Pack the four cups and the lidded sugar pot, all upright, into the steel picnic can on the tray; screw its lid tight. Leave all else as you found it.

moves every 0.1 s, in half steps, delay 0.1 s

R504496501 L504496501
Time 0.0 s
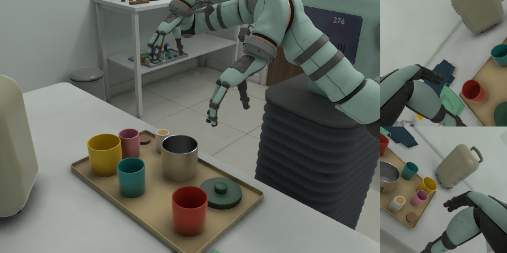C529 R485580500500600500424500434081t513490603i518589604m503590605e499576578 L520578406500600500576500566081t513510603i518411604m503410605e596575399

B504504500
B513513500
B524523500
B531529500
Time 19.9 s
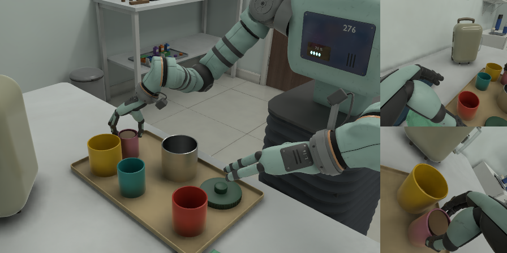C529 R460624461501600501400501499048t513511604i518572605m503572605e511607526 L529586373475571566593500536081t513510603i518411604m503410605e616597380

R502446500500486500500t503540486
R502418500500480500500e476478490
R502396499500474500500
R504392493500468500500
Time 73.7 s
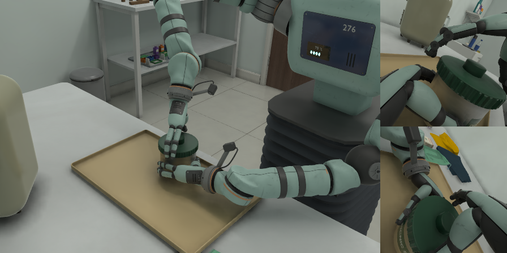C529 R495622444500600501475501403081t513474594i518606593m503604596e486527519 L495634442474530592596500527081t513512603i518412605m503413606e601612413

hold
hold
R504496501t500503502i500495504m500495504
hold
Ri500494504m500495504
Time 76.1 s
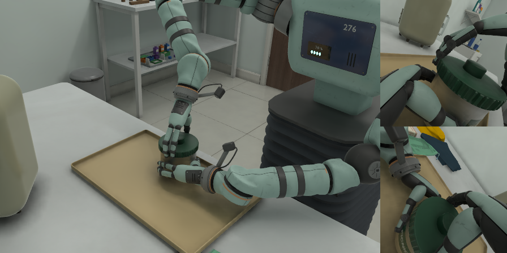C529 R496621445500600501450501413081t503484599i522591602m506593604e485530518 L495634442476531592597499526081t511512602i518412605m504414607e600610414

R498508500502520500500t509539505i496473505m498484502 Lt503466502m500521499
R496510499500518502500
R494510500500518502500
R494510500500518500500
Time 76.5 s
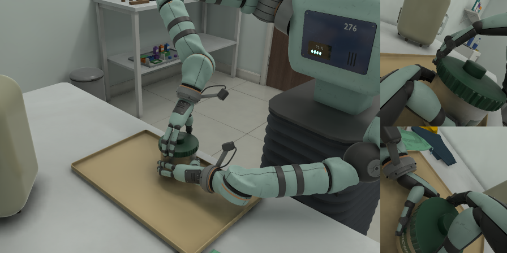C529 R496621445500600501442501418081t500484599i524592602m508594604e485531516 L495634442477531592597499525081t511512602i517412605m504414607e600610413

R494510500500518500500
Lt504467502m499521499
R493510502500514502500
hold
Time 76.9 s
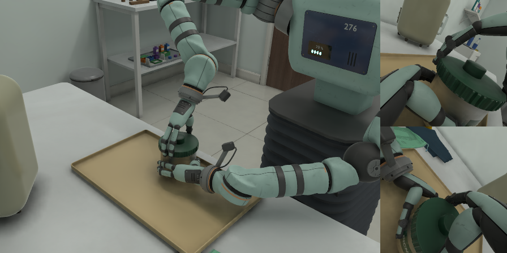C529 R496621444500600501438501422081t497485599i525591602m509594603e485531516 L495634442477531592597499525081t511512602i517412605m503414607e600610413

R491510502500514500500
R491510502500514500500t515538506 Lt505466502
hold
R491510502500512500500
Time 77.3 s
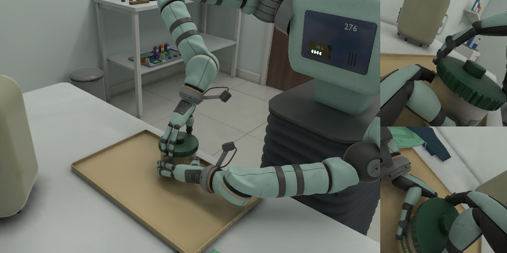C529 R496621444500600501435501424081t495485598i526591603m510594604e485531515 L495634442477530592597499525081t512511603i517412605m503413607e600610414

hold
hold
R498502501500504500500t511530507i494480504m497487502 L502496500500496500500t504475503i499519504m500517500
R502496499502500499500t504509504i497494502m498496501 L502494499500500500500t501492502i500506502m500506500
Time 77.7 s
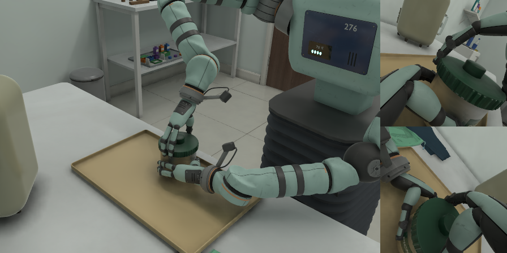C529 R496621444501600501435501424081t495486598i526591603m510594604e486531515 L495634442477530592597499524081t512511603i517412604m503413607e600610413

R502496499t500499500i500501500m500501500 L502494499t500501500i500499500m500499500
Rt500498499i500501499m500501499 L502494499500496500500t500501500i500499500
Rt500498498i500501499m500501498 L504494499t500501500i500499499m500498499
R504494501t500498499i500501499m500502498 L505494495t501500500i500498499m500497499
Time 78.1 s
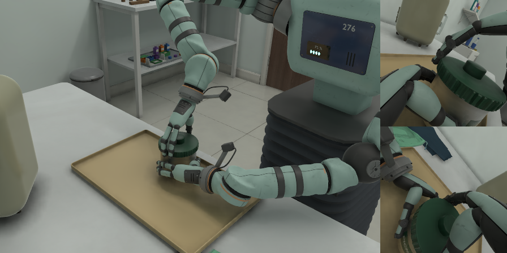C529 R496621444501600502436503424081t494483597i527593602m510596603e486531515 L495633442478530593597499524081t511515602i517410604m503411607e600610413

R502478500t502495497i499506496m499505496 L507490479t501503499i500494497m500494496
R502458500t509491497i496513491m497511492 L512484460t501509495i500489493m500488492
R502434500t511490495i493513491m495510492e511452513 L520474437t501512493i501485490m500487491e504498484
R504418499t511493497i494508495m496506495e516442518 L522464421t501511492m500486490e515494450
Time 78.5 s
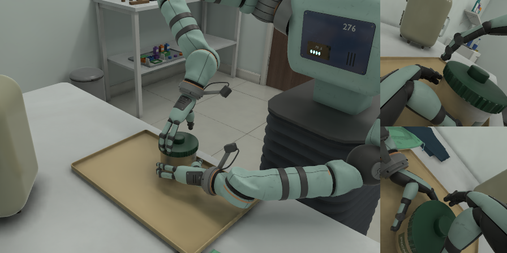C529 R496615444501600502435503424081t499477595i524601596m508603597e487524517 L497631435477530592597499525081t512520599i517403600m503403601e602610410

R504414499t512497499i495502499m497502499e517444523 L524452421i500494495m500493494
R502420499t511499500e519448521 L520444429t499503497m500497497
R502434500t507500500e516460517 L515448448t499501499
R501456502t500501499 L512462470t500500499
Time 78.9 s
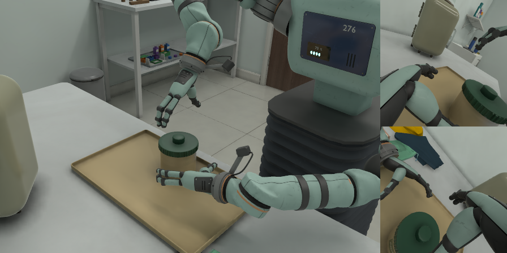C529 R496597444501600502435502424081t513472593i518606593m504607594e491513522 L501621419477530592597499525081t512528593i518394593m503394594e606607397

R502476500t498501500 L505476489
R502492500 L502492499
hold
hold
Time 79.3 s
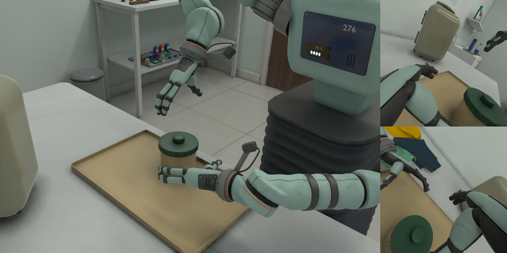C529 R496593444501600502435503424081t512473593i518606593m504607594e491512523 L502617416477530592597499525081t513528592i517394593m503394594e607606396

L502498500
hold
hold
hold
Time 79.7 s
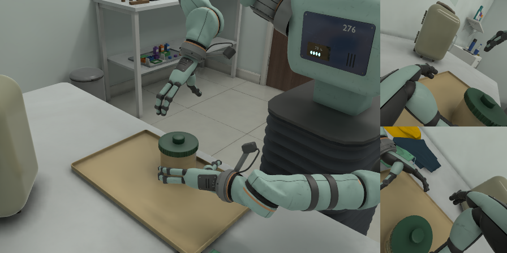C529 R496593444501600502435503424081t512473593i518606593m504607594e491512523 L502618416477530592597499525081t513528592i517394593m503394594e607606396

hold
hold
hold
hold
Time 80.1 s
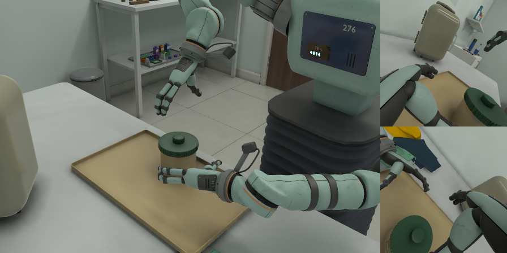C529 R496593444501600502435503424081t512473593i518606593m504607594e491512523 L502618416477530592597499525081t513528592i517394593m503394594e606606396

done
